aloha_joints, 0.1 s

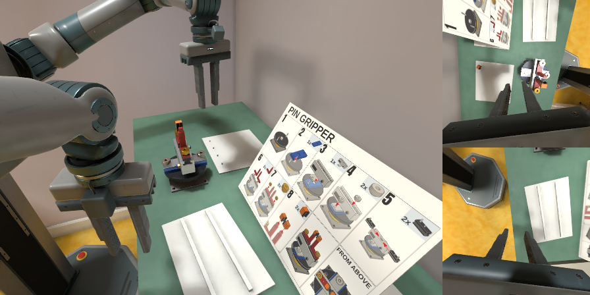R joints 120 44 -121 126 -78 70 158, 486 -218 148, 0 0 -100, 99 10 0, 44. L joints 118 34 -110 98 113 -84 3, 604 183 252, -1 0 -100, -83 -56 1, 32. Torso joints 673. Base. Camera 666 -472 519, -4 84 -55, 100 2 -3
[2.065, 0.599, -1.914, 1.714, 1.974, -1.472, 0.051, 0.25, 2.088, 0.766, -2.114, 2.199, -1.365, 1.229, 2.766, 0.35, 0.673, 0.000, 0.000, 0.000]

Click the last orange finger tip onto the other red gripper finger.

[2.012, 0.535, -1.947, 1.444, 1.962, -1.487, 0.141, 0.25, 2.088, 0.767, -2.113, 2.200, -1.364, 1.229, 2.765, 0.35, 0.673, 0.000, 0.000, 0.000]
